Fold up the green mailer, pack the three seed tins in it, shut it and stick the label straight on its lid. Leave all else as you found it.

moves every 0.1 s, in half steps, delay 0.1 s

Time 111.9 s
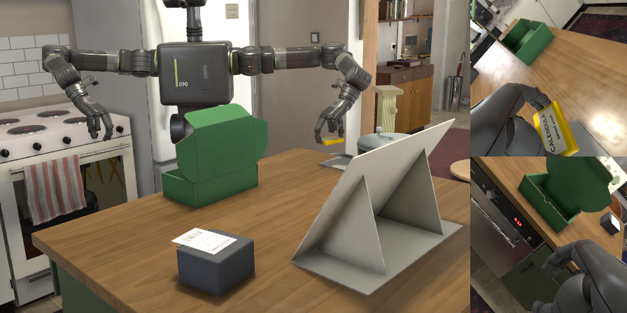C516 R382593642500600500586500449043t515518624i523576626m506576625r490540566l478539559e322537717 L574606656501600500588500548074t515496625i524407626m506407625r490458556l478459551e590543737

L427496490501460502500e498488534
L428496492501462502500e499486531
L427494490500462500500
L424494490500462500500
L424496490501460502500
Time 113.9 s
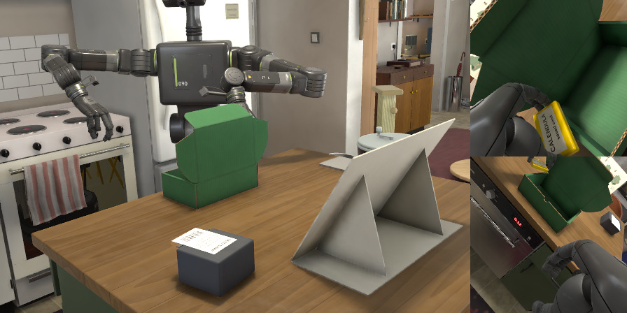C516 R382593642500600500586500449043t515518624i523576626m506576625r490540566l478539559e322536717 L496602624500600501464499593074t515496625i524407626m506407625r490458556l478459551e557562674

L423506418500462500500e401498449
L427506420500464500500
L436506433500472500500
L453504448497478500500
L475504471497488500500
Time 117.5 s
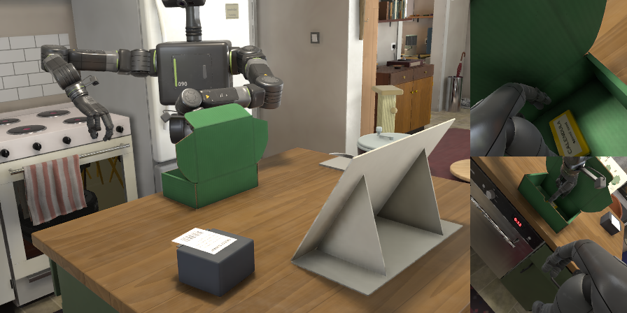C516 R382593642500600500586500449043t515518624i523576626m506576625r490540566l478539559e322536717 L474611600499600500432499573090t515506625i524400626m507400625r490459565l478461560e521566660

L552458556500528500500
L572484571500536500500
L577498577502538499500e642492561
L573504580502538499500e640488575
L571504580503540500500
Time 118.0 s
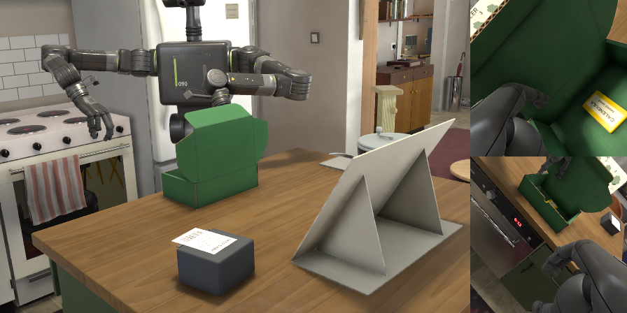C516 R383593642500600500586500449043t515518624i523576626m506576625r490540566l478539559e322536717 L491602617500600500454500589094t515507624i524398626m507399625r490460566l478461560e546562667

L572504578503540500500
L574504577502538499500
L579506571502538499500
L583506560503538500500
L591508547501540502500
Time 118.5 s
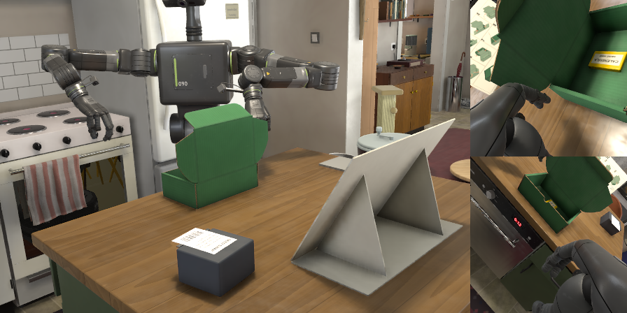C516 R382593642500600500586500449043t515518624i523576626m506576625r490540566l478539559e322536717 L511602638500600500489500599094t515508624i524398626m507399625r490460566l478461560e575558692

L598512533501540502500
L602514515500538500500
L606516500502536499500
L609518488502536499500
L608518480500534500500
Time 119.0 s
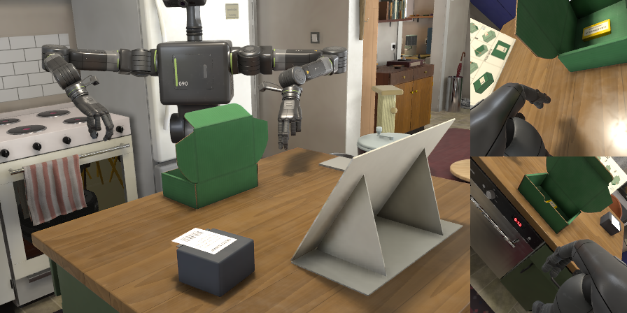C516 R382593642500600500586500449043t515518624i523576626m506576625r490540566l478539559e322536717 L539605645500600501524499597094t515508624i524398626m507399625r490460566l478461560e589547725

L609518478498534501500
L607518479497534500500
L607520479499534498500
L604520478502536499500
L604520478502536499500
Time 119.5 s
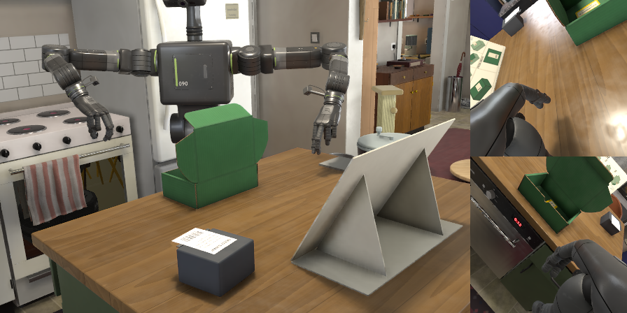C516 R383593642500600500586500449043t515518624i523576626m506576625r490540566l478539559e322536717 L569610640500600501553499585094t515508624i524398626m507399625r490460566l478461560e590544732

L600518479500534500500
L598516481499534498500
L595516480499532498500
L581514484499526498500e484524432
L560512487499520498500e480518435
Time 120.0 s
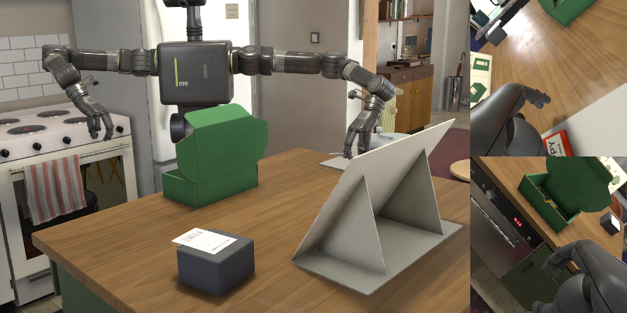C516 R383593642500600500586500449043t515518624i523576626m506576625r490540566l478539559e322536717 L597614635500600500576500565094t515508624i524398626m507399625r490460566l478461560e588551718

L536506491500512497500
L510504497
hold
hold
hold
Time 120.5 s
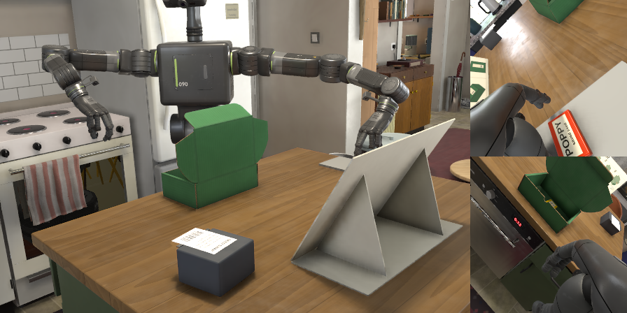C516 R382593642500600500586500449043t515518624i523576626m506576625r490540566l478539559e322537717 L603615634500600500580500560094t515508624i524398626m507399625r490460566l478461560e584553708

hold
L500520503
L502538506
L499540506
L497532502
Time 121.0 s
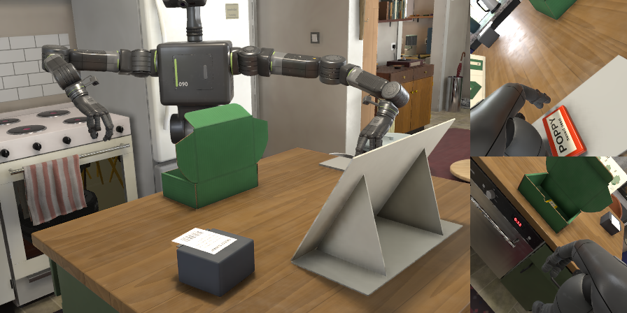C516 R382593642500600500586500449043t515518624i523576626m506576625r490540566l478539559e322537717 L604620635501600500580499560094t515508624i524398626m507399625r490460566l478461560e584554708

L496526501
L494524499
L496516498500500500500
hold
hold
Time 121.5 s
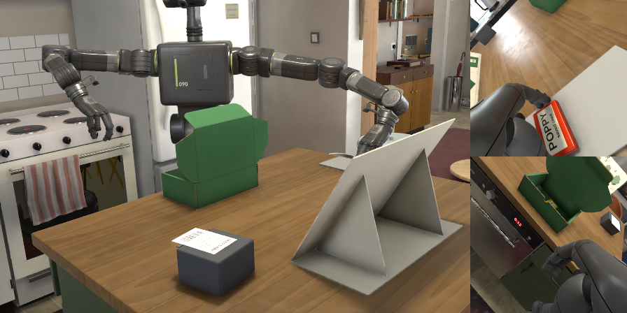C516 R382593642500600500586500449043t515518624i523576626m506576625r490540566l478539559e322537717 L605625635500600500580500560094t515508624i524398626m507399625r490460566l478461560e583557706

Lt500496500m500503500
Lt500493501i500506500m500508500
Lt500494500i500510500m500511500
Lt500495500i500510499m500505500
Lt499496500i500502499m500504500
Lt499499500i500498500m500501500
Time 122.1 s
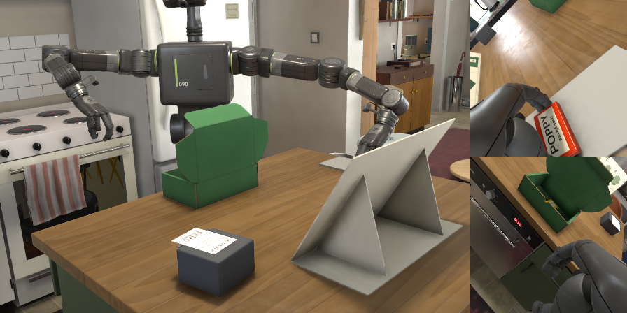C516 R382593642500600500586500449043t515518624i523576626m506576625r490540566l478539559e322537717 L605625635500600500580500560078t515501624i524408625m507407625r490460566l478461560e583557706

Lt500485501i499505501m500508500r500500499l501500499
Lt502471499i499513501m499514498r500500497l501500497
Lt503460496i499519500m499520497
Lt502462496r500500497
Lt502464496r500500497l501500498
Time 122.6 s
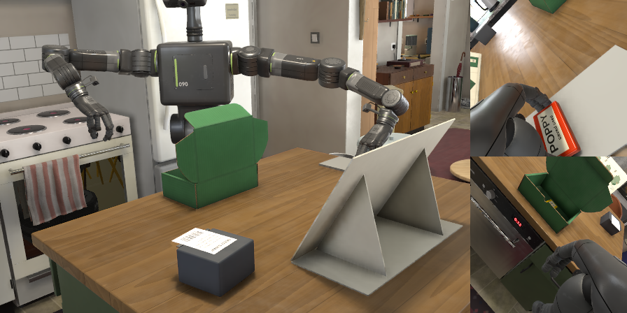C516 R382593642500600500586500449043t515518624i523576626m506576625r490540566l478539559e322537717 L605625635500600500580500560074t515497625i523408626m506409625r490460563l479461557e583557706

Lt502467497i499516500m500518498l501500498
Lt501468497m500517498r500500497l500500498
Lt501470498i499515500r500499497l500500498
Lt501471498i499514500m500516498l500500498
L494494499t501472498r500499497l500499498
L494466499i499513500m500515498l500499498
L490436500500498500500r500499498
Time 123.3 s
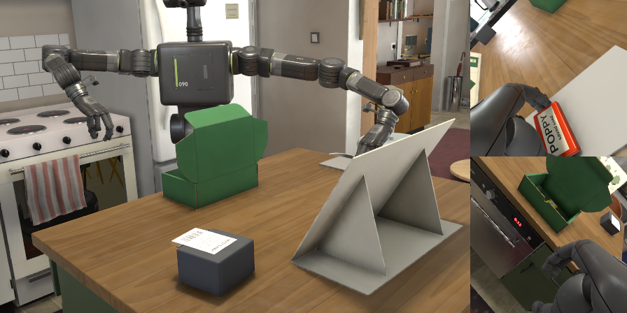C516 R383593642500600500586500449043t515518624i523576626m507576625r490540566l478539559e322537717 L604625635500600500580500560074t515498625i523408626m506409625r490459558l479460553e583557706

L471422505500492500500t501473498l500499499
L444424510501484502500r500499499l500499499
L418448512500476500500
L398474515500470500500t501476499i500511500m500513499r500498499
L389492516501470502500t500478499i500510500m500512499
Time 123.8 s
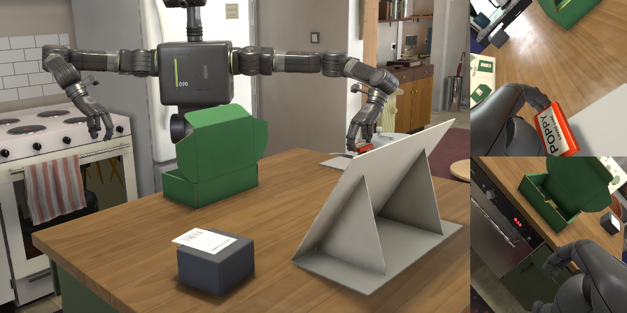C516 R382593642500600500586500449043t515518624i523576626m506576625r490540566l478539559e322537717 L594607637501600500573500568075t515498625i523409626m506409625r490458556l478459551e589548721

L388494515501468502500t500479499i500509500m500511499
L387494513501468502500t500481500i499508501m499510499
L387494516501468502500t500483501i499507501
L389494516501466502500t501485501i500506501m500508500
L387494516501466502500t501484500
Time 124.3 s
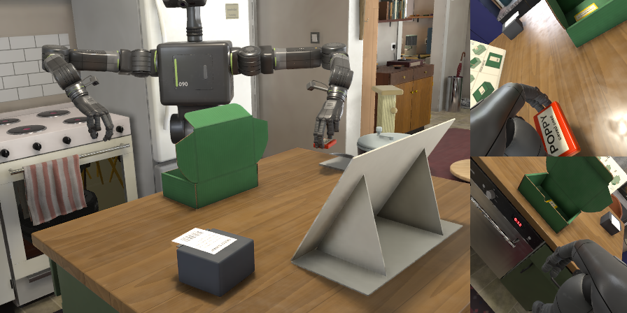C516 R382593642500600500586500449043t515518624i523576626m506576625r490540566l478539559e322537717 L566605641501600500550500586075t515499624i523408626m506409625r490457556l478459551e590544733

L387494516501468502500t501476499i500510500m500512499
L387496513501468502500t501467497i499515500m499517498
L388498508501466502500i499516500
L390496501501466502500t501470498i499515500
L389496486500464500500t501473498i499513500m500516498e485526421
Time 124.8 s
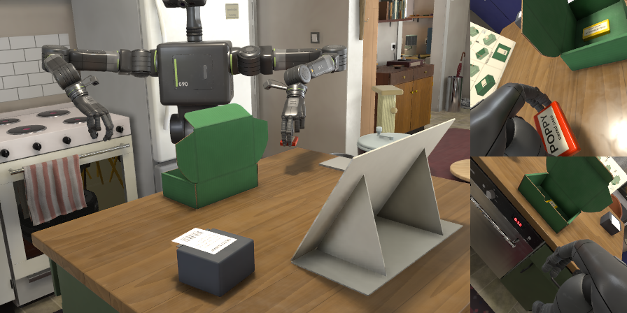C516 R382593642500600500586500449043t515518624i523576626m506576625r490540566l478539559e322537717 L536603646500600500522500598074t515498625i524408626m506409625r490457556l478459551e590546726

L394498473500464500500t501475498m500515498
L399500456500466500500t501476499i499511501m500514499
L405504444501466502500t501477500m500512499
L411504432500468500500t501480500i500508500m500510499
L417504427500468500500t501481500i500508500
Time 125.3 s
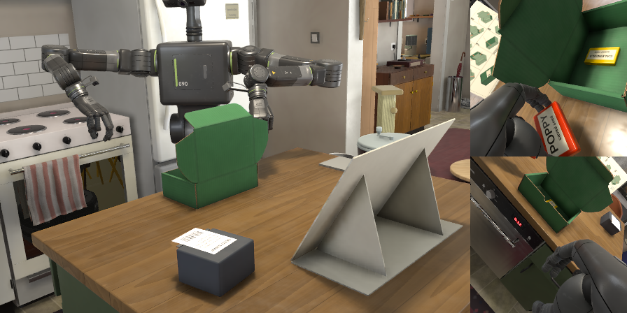C516 R382593642500600500586500449043t515518624i523576626m506576625r490540566l478539559e322536717 L509602638499600500490500599075t515498624i523409626m506409625r490457556l478459551e576557693

L421506422500468500500t501477499i500510500m500512499
L421506419500470500500e418506432
L421506419499470498500t501478500
L424504420499470498500t500480500i499509501m500511499
L424506420500470500500t500481500i499508501
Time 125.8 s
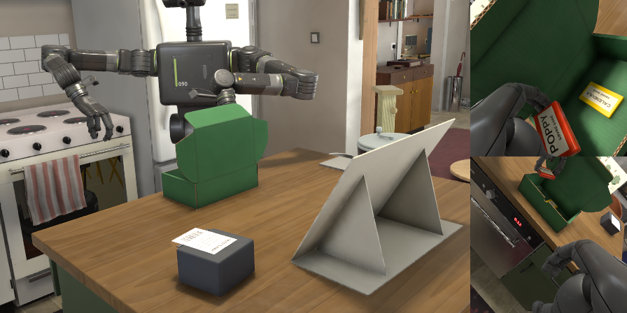C516 R382593642500600500586500449043t515518624i523576626m506576625r490540566l478539559e322536717 L488603617500600500461500592075t515498624i524409625m507409625r490457556l478459551e549562669

L423506418500470500500m500510499
L425506421500470500500t501479500i499509500m499511499
L425504421498472501500t501476499i499511500m499513499e397484477
L436506433497478500500t501475499e415482487
L454506450497484500500t501476499
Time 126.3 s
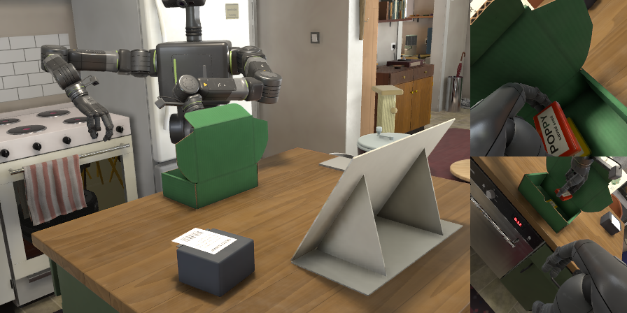C516 R382593642500600500586500449043t515518624i523576626m506576625r490540566l478539559e322536717 L468603597500600501437499578075t515498624i523409626m506409625r490457556l478459551e516561658

L475504471498492501500t501477500i500510501m500512499
hold
L498504494t500479500i500509501m500511499
Lt500477499i500510500m500512499
L495508494t501470498i499514500m500515498
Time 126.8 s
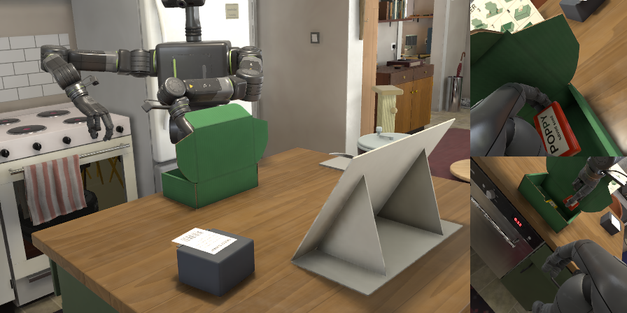C516 R383593642500600500586500449043t515518624i523576626m506576625r490540566l478539559e322536717 L463604590499600500432499573075t515498625i523409626m506409625r490457556l478459551e504560657

L494530492499498498500t501469498m500516498
L494554492t501470498
L494572492t501471498i499513500m500515498
L497578492t501472498m500514498
L498568494
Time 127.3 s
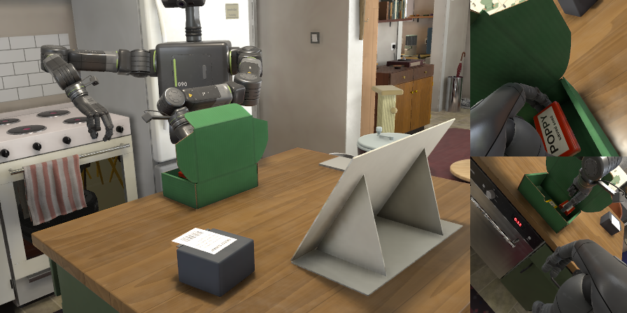C516 R382593642500600500586500449043t515518624i523576626m506576625r490540566l478539559e322536717 L462613590500600500431500573074t515498625i523409626m506409625r490457556l478459551e502564658

L496552495t501475499i500511501
L495540496t501476499i500511500m500513499
L495532496t500483500i500508500m500509499e523506500
L496520495t500494500i500503500m500503500
Lt500501500i499499500m500499500
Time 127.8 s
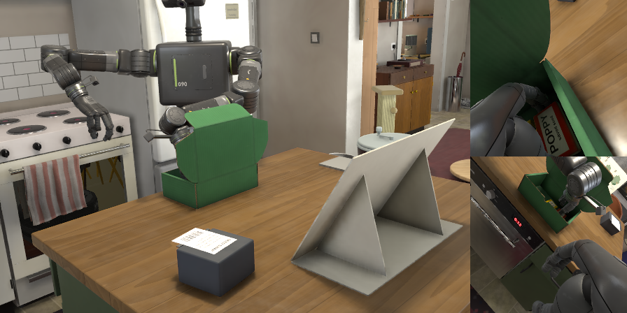C516 R382593642500600500586500449043t515518624i523576626m506576625r490540566l478539559e322536717 L462626590500600499431500573075t515499624i524409626m507409625r490457556l478459551e501570660

Lt500501500i499499500m500499500
Lt500501500i500498500m500498500
Lt500501500i500497500m500498500
Lt500505500i500494500m500494500r500501501l500501501
L496504495502500499500m500494500r500501502l501502503
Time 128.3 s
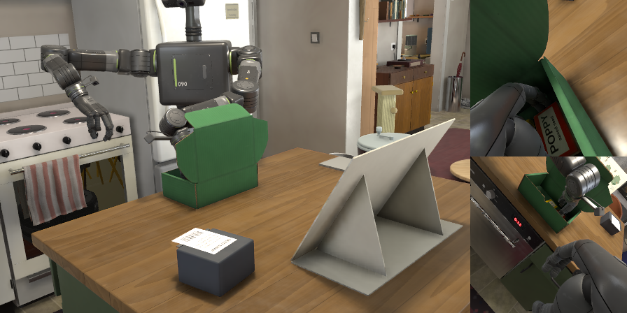C516 R382593642500600500586500449043t515518624i523576626m506576625r490540566l478539559e322536717 L463626590500600499431500573080t515501624i523406625m507406625r490457556l478459551e501570660

Lr500502506l501502506
Li500499500r500501504l501501504
L495504494r500503504
Lr500501505l500500502
Ll500501502
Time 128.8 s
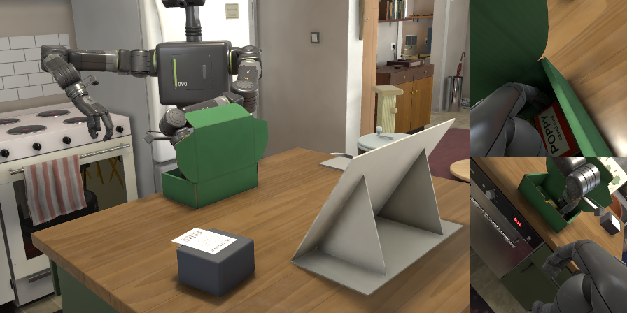C516 R382593642500600500586500449043t515518624i523576626m506576625r490540566l478539559e322536717 L463626590500600500431500573091t515506624i523401625m507401625r490459561l479461556e500570660

Ll500501502
Ll500500502
L496498495
L496472495
L496438495
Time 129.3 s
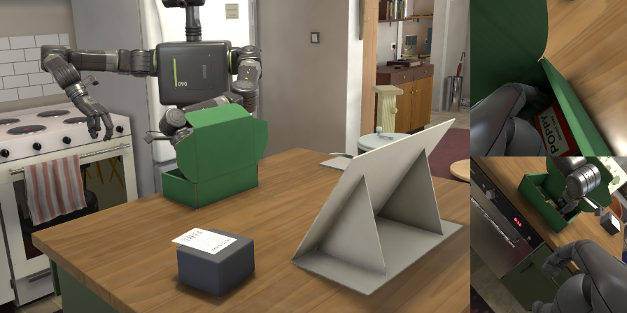C516 R382593642500600500586500449043t515518624i523576626m506576625r490540566l478539559e322536717 L463626590500600500431500573091t515506624i523401625m507401625r490460565l478461559e500570660

L496414495
L501408502502502499500t500502500i500498500m500498500
L523424523502510496500e584462491
L546452548502520493500t500501500
L564480564503526490500
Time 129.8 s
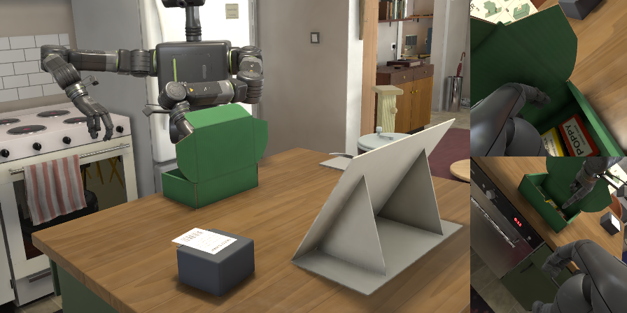C516 R382593642500600500586500449043t515518624i523576626m506576625r490540566l478539559e322536717 L464605592501600500433501575094t515508624i523399625m507399625r490460565l478461559e507561657

L570496572503528490500
L573506576504530489500
L570506575504530489500
L568506576504530489500e623492550
L569506578506532488500e622486558
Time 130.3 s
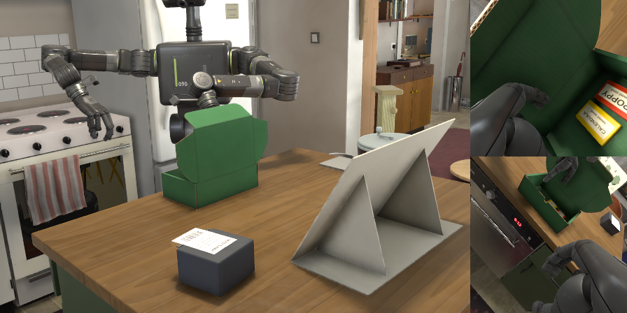C516 R383593642500600500586500449043t515518624i523576626m506576625r490540566l478539559e322536717 L484602611510599499455505589094t515508624i523399625m507399625r490460566l478461559e537561663

L570504575506530488500e618484566
L570506575504530489500
L572506571504530489500
L576506567504530489500
L582506555504530492500
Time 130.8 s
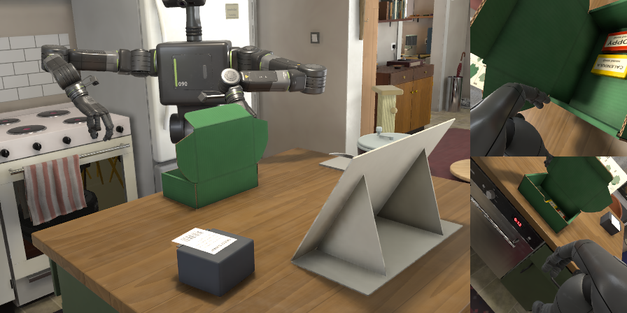C516 R383593642500600500586500449043t515518624i523576626m506576625r490540566l478539559e322536717 L504602633520598498483506598094t515508624i523399625m507399625r490460566l478461559e563558678

L588508543504528492500
L597510525502526493500
L600512507502524496500
L603514490502520499500
L600514477500518500500
